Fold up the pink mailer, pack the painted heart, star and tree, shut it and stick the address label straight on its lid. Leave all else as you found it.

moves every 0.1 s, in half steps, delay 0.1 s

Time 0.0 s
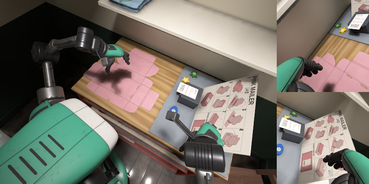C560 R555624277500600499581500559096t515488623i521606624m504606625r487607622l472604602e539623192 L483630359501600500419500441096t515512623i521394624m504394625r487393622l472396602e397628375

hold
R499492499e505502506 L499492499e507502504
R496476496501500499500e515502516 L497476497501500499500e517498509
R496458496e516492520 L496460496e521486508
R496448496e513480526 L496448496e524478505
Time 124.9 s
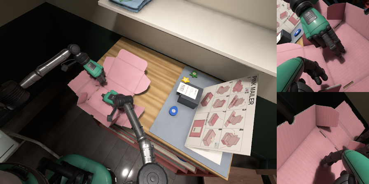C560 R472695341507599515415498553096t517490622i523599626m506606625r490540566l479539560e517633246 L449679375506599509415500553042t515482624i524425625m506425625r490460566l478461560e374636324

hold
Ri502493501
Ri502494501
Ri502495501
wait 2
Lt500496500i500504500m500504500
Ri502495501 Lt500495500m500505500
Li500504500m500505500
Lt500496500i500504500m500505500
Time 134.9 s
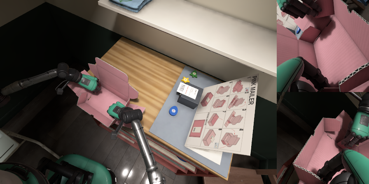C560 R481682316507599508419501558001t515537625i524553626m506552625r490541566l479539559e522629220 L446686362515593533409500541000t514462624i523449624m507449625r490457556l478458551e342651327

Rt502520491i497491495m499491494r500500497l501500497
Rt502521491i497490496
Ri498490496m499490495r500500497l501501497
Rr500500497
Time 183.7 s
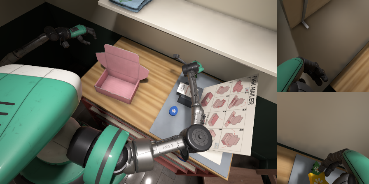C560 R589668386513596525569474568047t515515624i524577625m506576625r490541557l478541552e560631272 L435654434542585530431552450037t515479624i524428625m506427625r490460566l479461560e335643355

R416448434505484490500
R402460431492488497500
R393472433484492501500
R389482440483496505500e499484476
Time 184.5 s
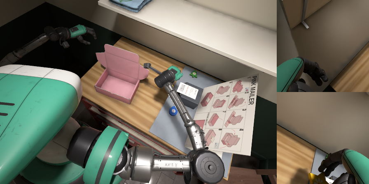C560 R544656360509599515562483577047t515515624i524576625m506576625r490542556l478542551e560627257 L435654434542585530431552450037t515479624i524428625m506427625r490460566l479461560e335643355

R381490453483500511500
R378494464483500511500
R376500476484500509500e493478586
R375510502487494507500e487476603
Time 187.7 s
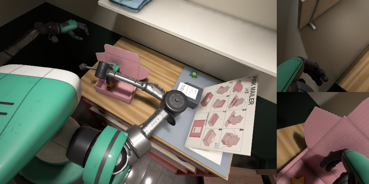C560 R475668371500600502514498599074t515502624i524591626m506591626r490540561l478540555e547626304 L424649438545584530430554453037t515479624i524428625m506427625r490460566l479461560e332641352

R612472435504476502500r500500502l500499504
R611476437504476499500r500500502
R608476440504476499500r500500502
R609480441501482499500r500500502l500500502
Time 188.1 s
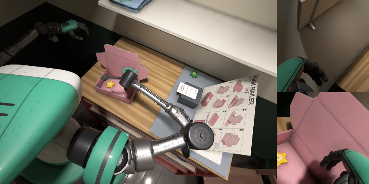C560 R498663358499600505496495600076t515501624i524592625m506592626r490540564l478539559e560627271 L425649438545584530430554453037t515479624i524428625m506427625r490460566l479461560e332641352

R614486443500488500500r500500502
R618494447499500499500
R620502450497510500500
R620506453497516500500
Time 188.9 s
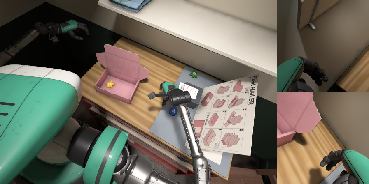C560 R548663336499600503507497600076t515501624i524592625m506592626r490540566l478539560e552628227 L425649438545584530430554453037t515479624i524428625m506427625r490460566l479461560e332641352

R617508455496518498500e483502470
R617506455497516500500e487504477
R610506457497516500500
R569504471
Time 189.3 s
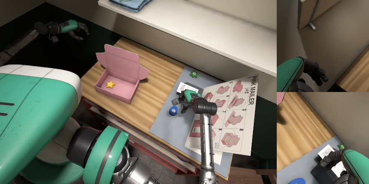C560 R573664326499600501520499598076t515501624i524592625m506592626r490540566l478539560e549628222 L425649438545584530430554453037t515479624i524428625m506427625r490460566l479461560e332641352

R523502489499504499500
hold
hold
hold
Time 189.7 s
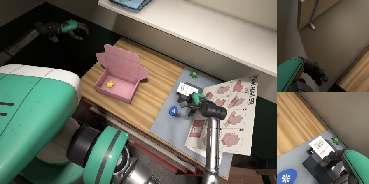C560 R576665325500600500521500598076t515501624i524592625m506592626r490540566l478539560e548628221 L425649438545584530430554453037t515479624i524428625m506427625r490460566l479461560e332641352

hold
R499500501 L500498497
hold
hold
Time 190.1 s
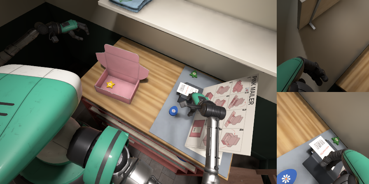C560 R576665325500600500521500598076t515501624i524592625m506592626r490540566l478539560e548628222 L425649437545584530430554453037t515479624i524428625m506427625r490460566l479461560e332641352

hold
B500500501
L500498500 B499498509
B498494525
B497490542
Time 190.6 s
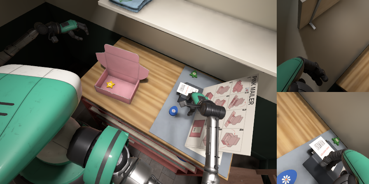C560 R575665328500600500520500598076t515501624i524592625m506592626r490540566l478539560e551628225 L422649437544584530431554452037t515479624i524428625m506427625r490460566l479461560e330641348

B496487556
B495485564
B494484567
B495485565
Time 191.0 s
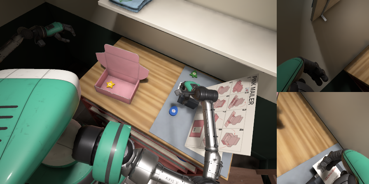C560 R568665348500600500503500600076t515501624i524592625m506592626r490540566l478539560e562628243 L398649429539584538440554441037t515479624i524428625m506427625r490460566l479461560e322641324

B495487558
B496490545
B498493528
B500497512
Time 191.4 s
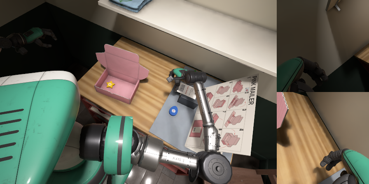C560 R558665364500600500487500599076t515501624i524592625m506592626r490540566l478539560e568628258 L378649419532584543450554432037t515479624i524428625m506427625r490460566l479461560e319641306

hold
hold
hold
hold
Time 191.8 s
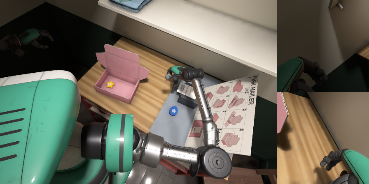C560 R557665366500600500486500599076t515501624i524592625m506592626r490540566l478539560e568628259 L377649418532584543451554432037t515479624i524428625m506427625r490460566l479461560e319641306

hold
hold
hold
hold
R524506543517514495500
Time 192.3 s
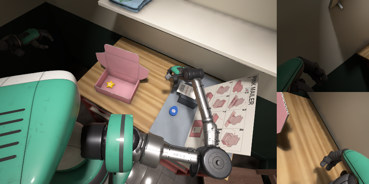C560 R557665366500600500486500599076t515501624i524592625m506592626r490540566l478539560e568628259 L377649418532584543451554432037t515479624i524428625m506427625r490460566l479461560e319641306

R548514586534528490500
R559518606540534490500
R565520604537534490500
R581524586521532496500
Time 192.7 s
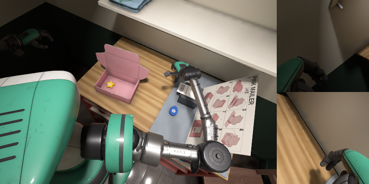C560 R567668384508597521504478598076t515501624i524592625m506592626r490540566l478539560e569628267 L377649418532584543451554432037t515479624i524428625m506427625r490460566l479461560e319641306

R598530567501532504500
R615534549487530510500
R619536539480528514500
R614536530478526515500
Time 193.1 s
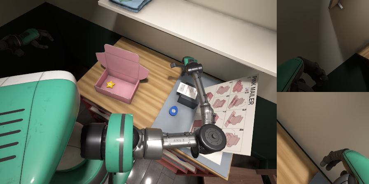C560 R589674397509598517526481595076t515501624i524592625m506592626r490540566l478539560e569629284 L377649418532584544451554432037t515479624i524428625m506427625r490460566l479461560e319641306

R604534529478524515500
R583540521481520512500e474504595
R555554514487512507500
R531546507494506503500
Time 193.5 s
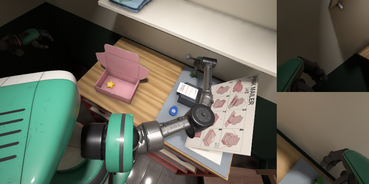C560 R608683402500600502542498591076t515501624i524592625m506592626r490540566l478539560e564631303 L377649418532584543451554432037t515479624i524428625m506427625r490460566l479461560e319641306

R511526500497504500500
R503506500
hold
hold
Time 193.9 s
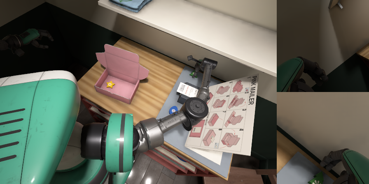C560 R611688402499600500544500590076t515501624i524592625m506592626r490540566l478539560e563632305 L377649418532584543451554432037t515479624i524428625m506427625r490460566l479461560e319641306

R500502500
R500506497500502500500
R502508496
R502510496500502500500
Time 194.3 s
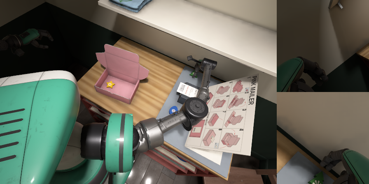C560 R611689402500600500545500590076t515501624i524592625m506592626r490540566l478539560e563632305 L377649418532584543451554432037t515479624i524428625m506427625r490460566l479461560e319641306

R500510497500504500500
R500512497
R500512497500502500500
R500510497
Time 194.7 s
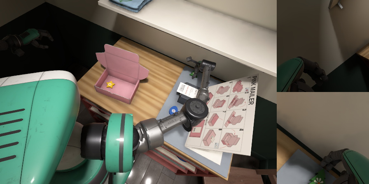C560 R611691401500600500546500589076t515501624i524592625m506592626r490540566l478539560e564633304 L377649418532584543451554432037t515479624i524428625m506427625r490460566l479461560e319641306

R499510499
R500510500
R500498500
hold
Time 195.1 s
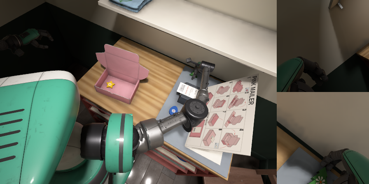C560 R611692401500600501547499588076t515501624i524592625m506592625r490540566l478539560e564633304 L376649418532584544451554432037t515479624i524428625m506427625r490460566l479461560e319641306

hold
hold
hold
hold
R500498500
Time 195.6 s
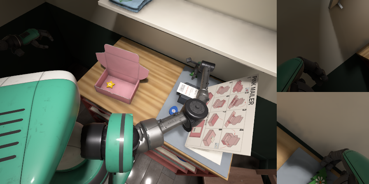C560 R611692401500600500547500588076t515501624i524592625m506592626r490540566l478539560e564633304 L377649418532584543451554432037t515479624i524428625m506427625r490460566l479461560e319641306

R500496500
hold
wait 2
R499500499501500499500t500506500i500495500m500495500
R497500500
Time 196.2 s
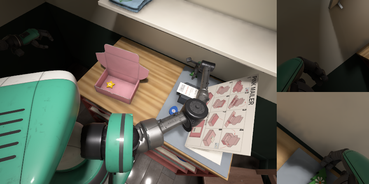C560 R611692401500600500547500588076t515501624i524592625m506592626r490540566l478539560e564633304 L377649418532584543451554432037t515479624i524428625m506427625r490460566l479461560e319641306

Rt500506500i500495500m500495500
R497498500t500505500i500495500m500495500
Rt500505500i500495500m500495500
Rt500505500i500495500m500495500
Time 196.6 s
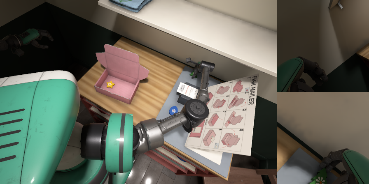C560 R610692401500600501547499589062t515508624i524585625m506585626r490540566l478539560e564633303 L377649418532584543451554432037t515479624i524428625m506427625r490460566l479461560e319641306

Rt501500500i500495500m500495500
Rt500503500i499499500m500499499l501500499
Rt501509500i499498500m500498499r500500498l501501498
Rt500514499i499497500m500497499r500500497l501500497
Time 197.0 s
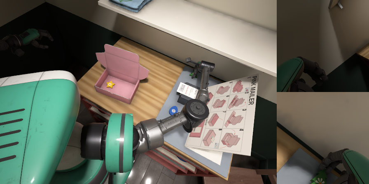C560 R611692401500600501547499589059t515509624i524582626m506582625r490540566l479539560e564633303 L377649418532584543451554432037t515479624i524428625m506427625r490460566l479461560e319641306

Ri499495499m501495499l501500497
Rt500511499i499493499m501493499r500500497l501500497
Rr500500497
Rl500500498
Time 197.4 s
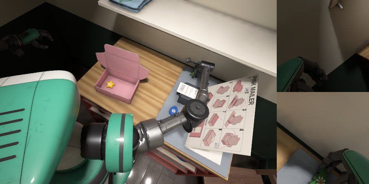C560 R611692401500600501547499589055t515513624i525582625m505583625r490540562l480539556e564633303 L377649418532584543451554432037t515479624i524428625m506427625r490460566l479461560e319641306

Rr500500497l500500498
hold
R500494500r500501497l500501498
R500470500
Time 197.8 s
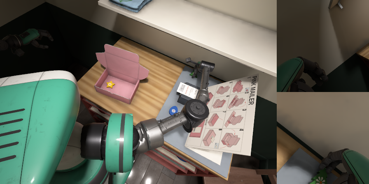C560 R611691401500600501547499589055t515512624i525582625m505582625r491540559l479540553e564633303 L377649418532584543451554432037t515479624i524428625m506427625r490460566l479461560e319641306

R496444498500498500500
R472434496506488500500r499501498l500501499
R442438494513476499500
R411456490517462498500
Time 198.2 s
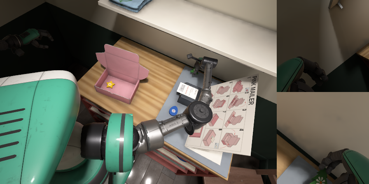C560 R604679401500600505539495592055t515512624i525582625m505582625r490542557l479541552e566630297 L377649418532584543451554432037t515479624i524428625m506427625r490460566l479461560e319641306

R387472488521452499500r500502499l500501499
R376484488525446501500
R373486488525446501500
R373484491523448501500
